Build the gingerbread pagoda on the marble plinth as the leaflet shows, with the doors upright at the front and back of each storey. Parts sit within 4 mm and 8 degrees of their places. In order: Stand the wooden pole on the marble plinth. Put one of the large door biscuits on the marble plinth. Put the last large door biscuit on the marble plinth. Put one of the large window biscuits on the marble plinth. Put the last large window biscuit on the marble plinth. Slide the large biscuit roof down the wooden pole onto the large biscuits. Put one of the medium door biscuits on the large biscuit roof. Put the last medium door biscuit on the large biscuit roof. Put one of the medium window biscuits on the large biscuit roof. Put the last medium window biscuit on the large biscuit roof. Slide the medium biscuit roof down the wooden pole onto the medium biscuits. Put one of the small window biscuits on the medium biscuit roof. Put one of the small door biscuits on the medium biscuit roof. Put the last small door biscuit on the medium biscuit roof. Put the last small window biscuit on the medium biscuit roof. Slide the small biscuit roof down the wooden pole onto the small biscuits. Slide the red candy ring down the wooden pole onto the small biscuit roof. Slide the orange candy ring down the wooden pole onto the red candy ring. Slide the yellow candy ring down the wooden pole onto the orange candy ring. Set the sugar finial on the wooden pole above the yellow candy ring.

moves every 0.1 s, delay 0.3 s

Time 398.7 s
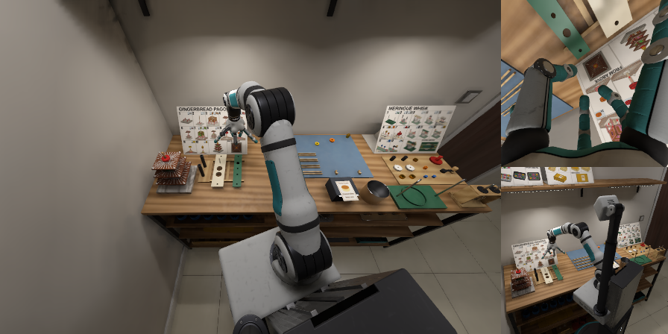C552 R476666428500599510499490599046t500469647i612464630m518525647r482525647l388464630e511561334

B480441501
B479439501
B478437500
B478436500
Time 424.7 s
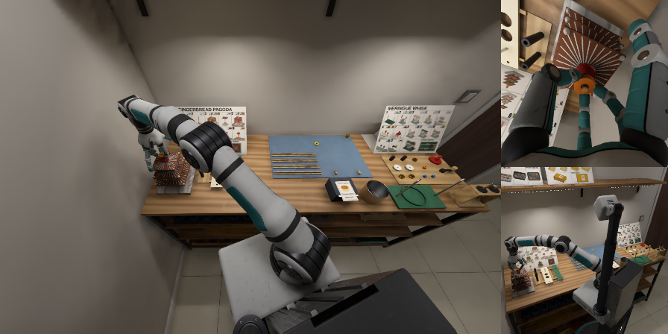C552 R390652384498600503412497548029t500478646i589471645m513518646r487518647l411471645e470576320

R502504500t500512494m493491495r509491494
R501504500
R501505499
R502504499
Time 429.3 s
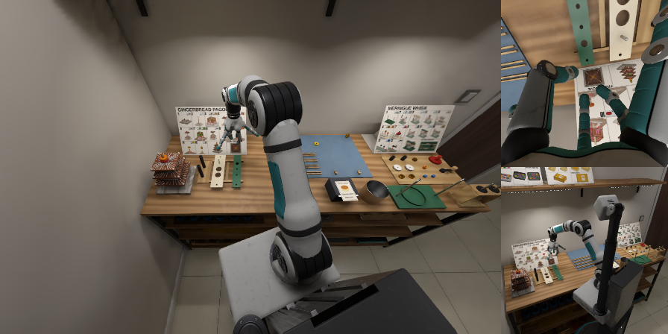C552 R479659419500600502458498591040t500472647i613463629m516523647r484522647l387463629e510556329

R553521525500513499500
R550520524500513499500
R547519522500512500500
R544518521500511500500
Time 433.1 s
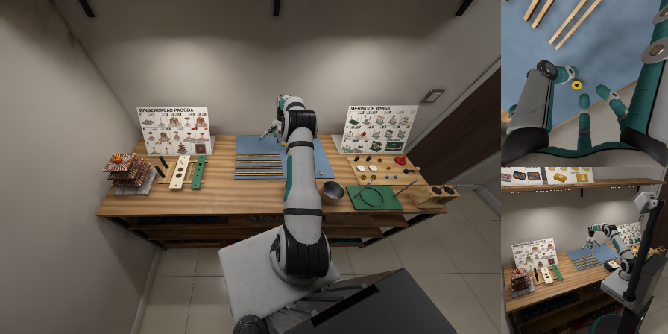C553 R539685450500600500510500599040t500472647i613463629m516523647r484522647l387463629e533588354

hold
hold
hold
hold
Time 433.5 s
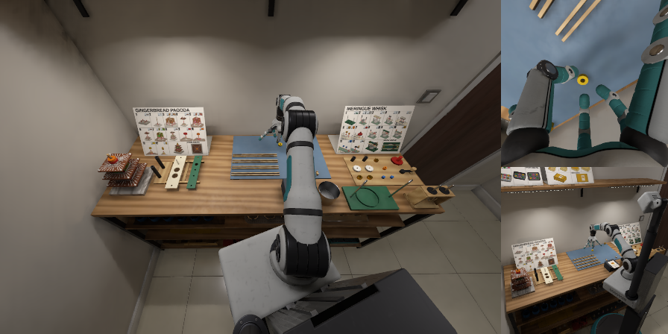C553 R540685450500600500510500599040t500472647i613463629m516523647r484522647l387463629e534587354

hold
R503489501
R508482504
R516494512
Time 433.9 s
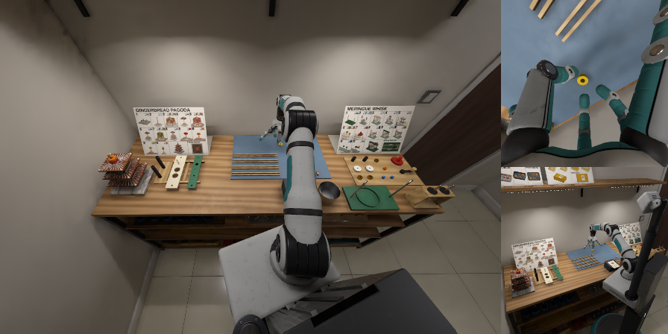C553 R540685450500600500510500599040t500472647i613463629m516523647r484522647l387463629e534587354

R521515517
R517527515
R508526508
R502515502
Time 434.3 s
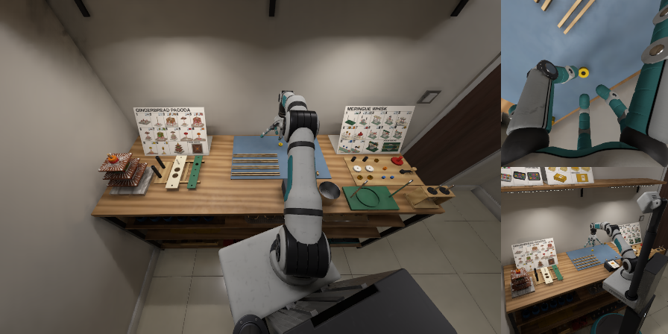C552 R545683454500600500510500599040t500472647i613463629m516523647r484522647l387463629e537595357

hold
R500498499
hold
R500501499
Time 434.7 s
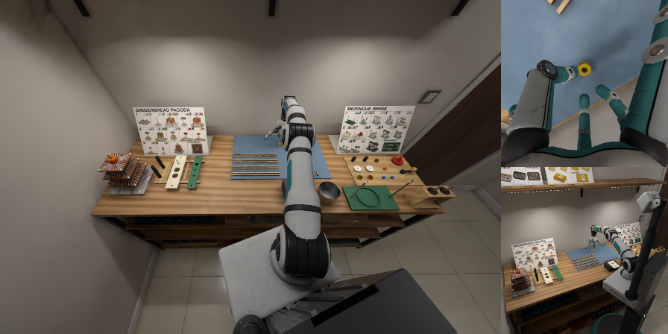C553 R548692457500600500510500599040t500472647i613463629m516523647r484522647l387463629e538603359

R499512498
R499524498
R499529498
R500525499
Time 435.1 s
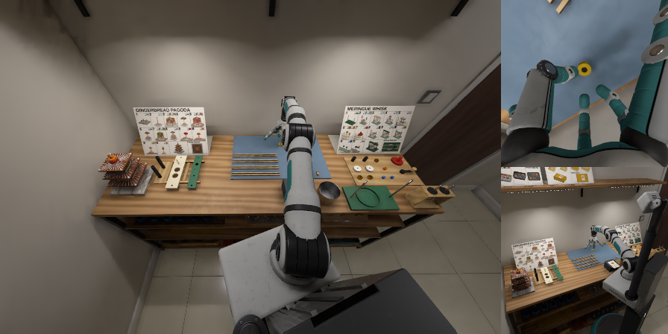C553 R548692458500600500510500599040t500472647i613463629m516523647r484522647l387463629e538605359

R500514498
R500504498
hold
hold
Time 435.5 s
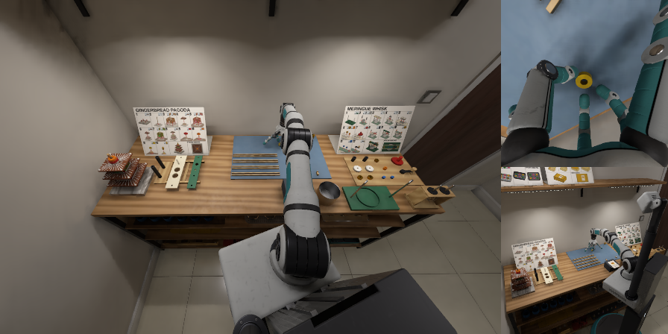C553 R548704457500600500510500599040t500472647i613463629m516523647r484522647l387463629e538611360

Rt500504500m498497500r502497500
Rt500506500m497495500r503496500
Rr503495500
Rt500506500m497495500r504495500
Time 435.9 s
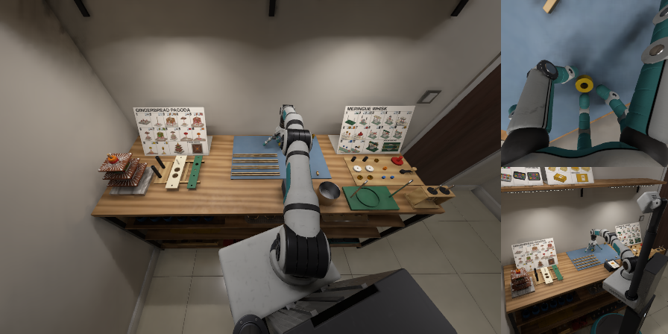C553 R548704457500600500510500599040t500472647i613463629m516523647r484522647l387463629e538611360

Rt500506500m497495500r504495500
Rt500506500m496495500r504495500
Rt500502499m498498499r501498499
Rt500507496i498501502m496495496r504495496l501501501
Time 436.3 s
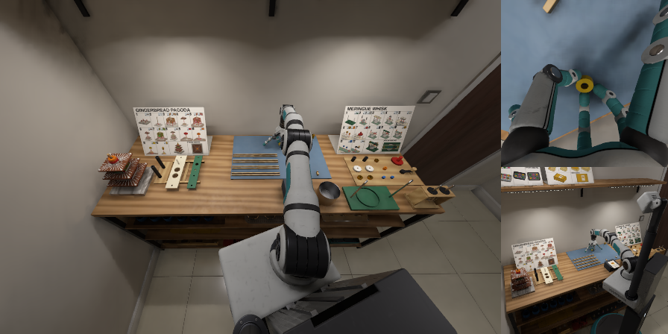C553 R548704457500600500510500599025t500480647i613463629m513517647r488517647l387463629e538611360

Rt500511493i494502505m494491494r506491494l504502504
Rt500514492i494502505m493490493r508490493l507502506
Ri494502505r507490494l508502506
Ri494502505l507502505
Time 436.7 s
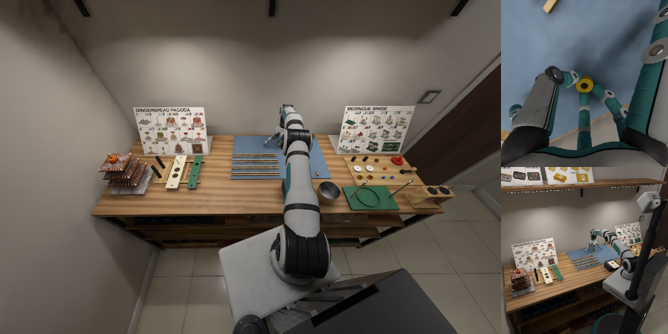C553 R548704457500600500510500599023t500481647i611464631m512516647r488516647l389464631e538611360

Ri494502505l506502505
Ri494502504l506502504
Ri494502504l506502504
R500495499i494502504
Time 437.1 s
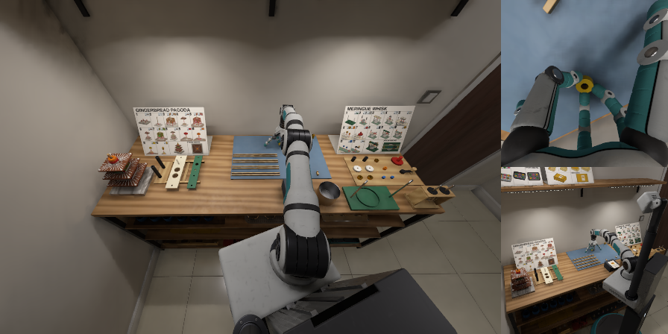C553 R548704457500600500510500599022t500482646i603466637m512516646r489516647l398467638e538611360

R500489499i494502504l504501502
R498478498500497500500
R495467496500493499500l503501502
R485459491500490499500l503501502
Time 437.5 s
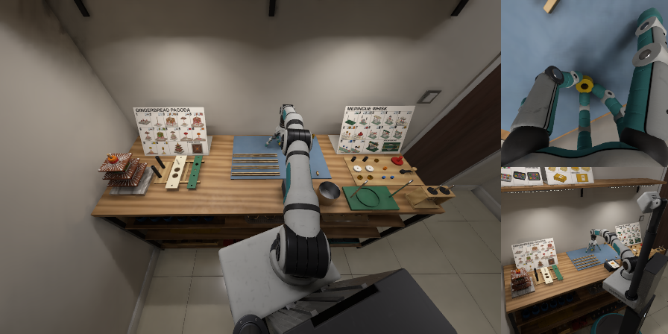C553 R548703457500600500510500599022t500482646i597468641m512516646r489516647l403468642e538610360

R472456483500487500500
R460456478500485500500l501501500
R455459475500484500500
R452465473500484500500
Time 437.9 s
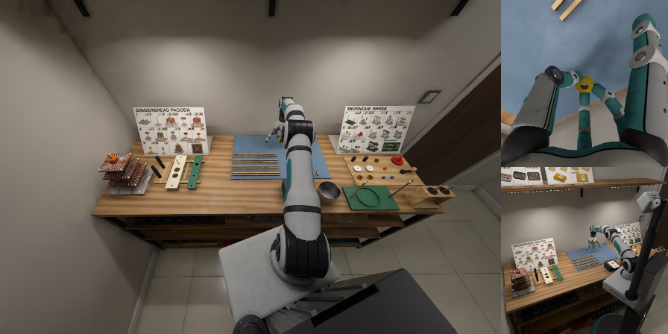C553 R541687454500600500496500600022t500482646i594469644m512516646r489516647l408470644e535593356

R450469472500485500500l502501501
R449472472499485500500
R448474472499484500500
R448476472500485500500
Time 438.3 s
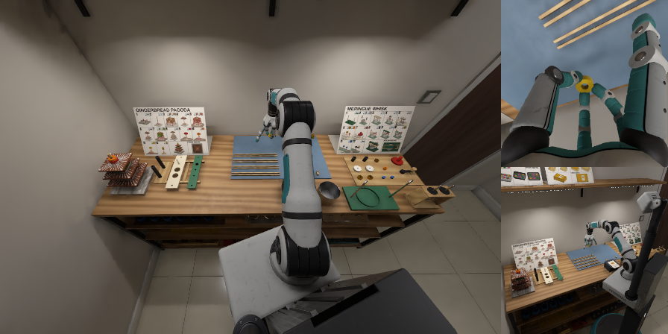C553 R521672443501600502473499596022t500482646i594470644m512516646r489516647l408470644e526573347

R450478472500485500500
R452480474499485500500
R454482475499486500500
R456483476500487500500
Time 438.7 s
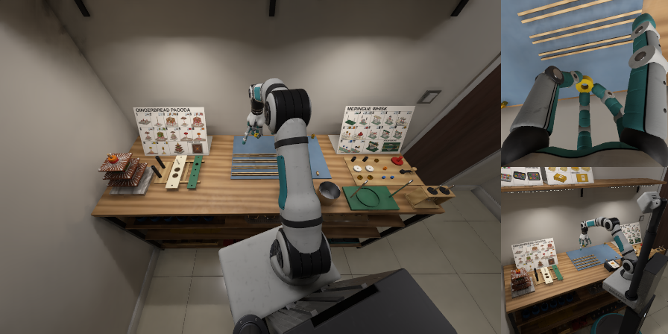C552 R502663433501600502455499589022t500482646i594470644m512516646r489516647l410471645e519564339

R458483477500487500500
R460484478500487500500
R462486479499488500500
R463486479499488501500
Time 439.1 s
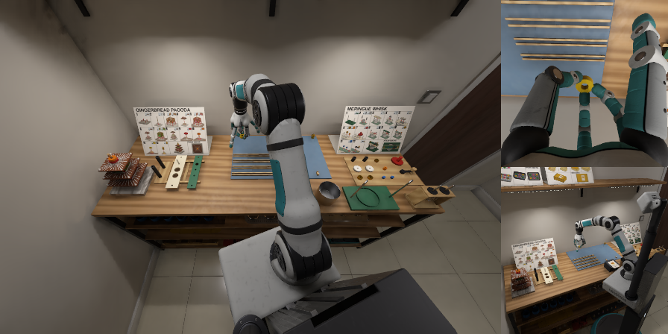C552 R480654422501600502435499576022t500482646i594470644m512516646r489516647l410471645e510556330

R464486480500488501500m494491495r506489494l501500500
R466486480500489500500
R467487481500489500500
R469489483500490500500
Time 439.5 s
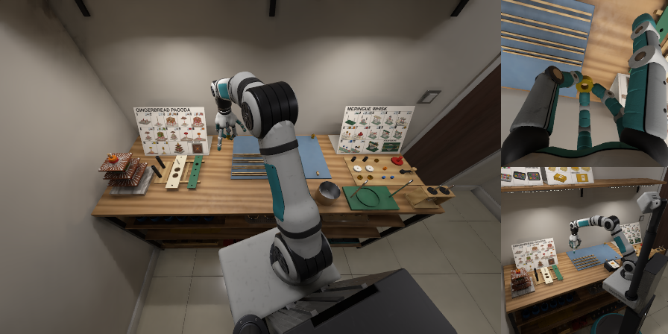C552 R464649413501600502423499563022t500482646i594470644m512516646r489516647l411471645e505554324

R472489484500491500500
R479491488500493501500
hold
hold
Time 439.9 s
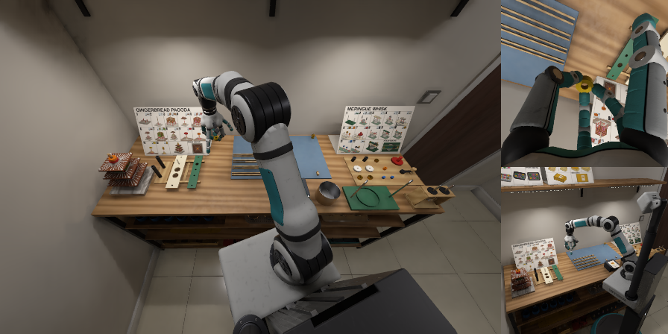C552 R451645407502600502415500553022t500482646i594470644m512516646r489515647l411471645e501553321

R502499500
hold
hold
hold
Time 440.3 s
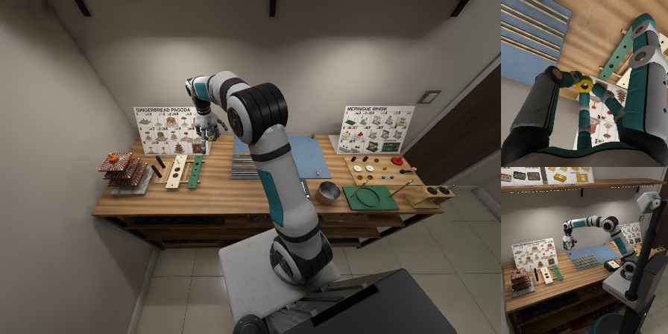C552 R447643405501600502413499549022t500482646i594470644m512516646r489515647l411471645e500553320

R503499499
hold
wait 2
B501503500
B503510500
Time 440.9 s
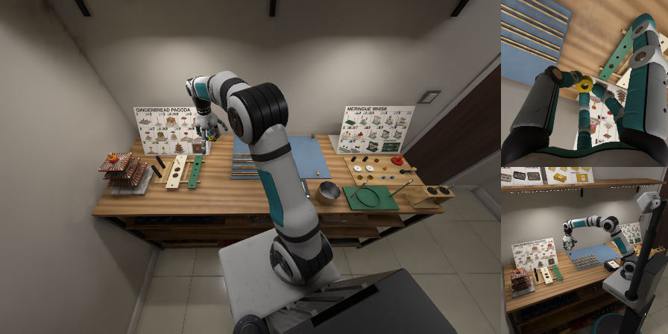C552 R447643404500600502413499549022t500482646i594470644m512516646r489515647l411471645e500553320

B507521500
B511532500
B514543500
B516551500
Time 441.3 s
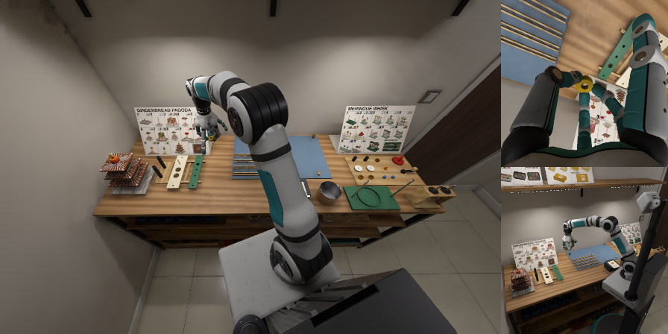C552 R447643404500600502413499549022t500482646i594470644m512516646r489515647l411471645e500553320

B518557500
B520561501
B521563501
B521563500
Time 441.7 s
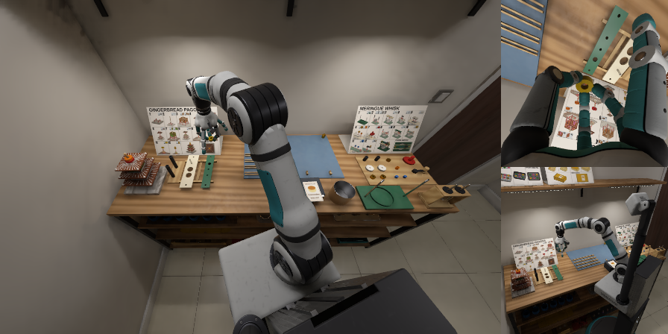C552 R447643405500600502413499549022t500482646i594470644m512516646r489515647l411471645e499553320

B520561500
B518556501
B516550501
B514542500
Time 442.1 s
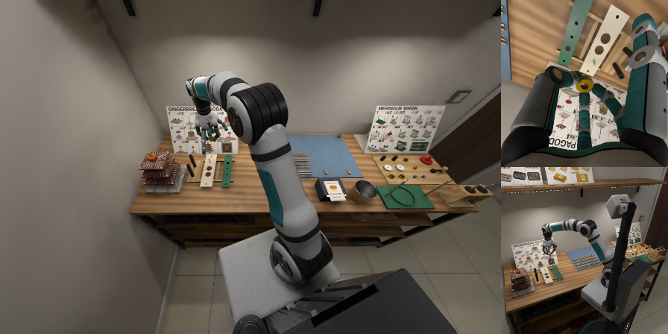C552 R447643404501600502413499549022t500482646i594470644m512516646r489515647l411471645e500553320

B511533500
B507523500
B504511500
hold
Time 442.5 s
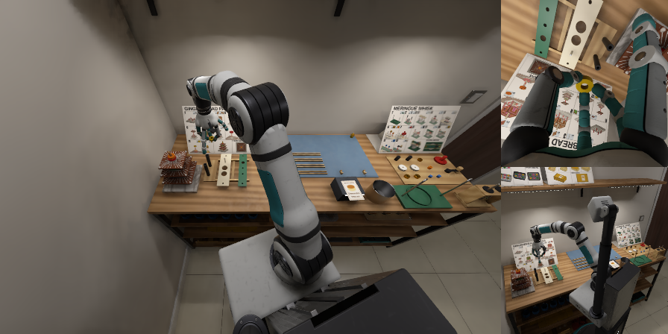C552 R448643405501600502413499549022t500482646i594470644m512516646r489515647l411471645e501552320

R503499500
hold
hold
hold
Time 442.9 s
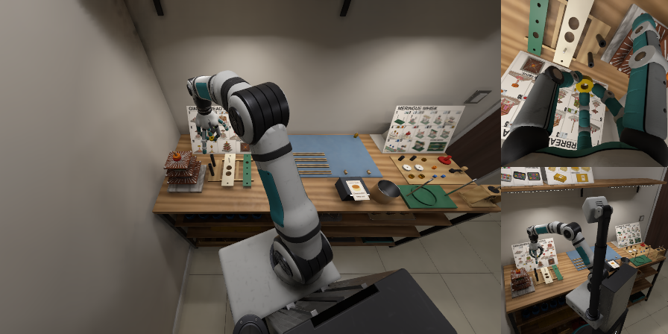C552 R448643405500600502413499549022t500482646i594470644m512516646r489515647l411471645e500552320

hold
hold
R498488498500499500500
R490478495500497500500
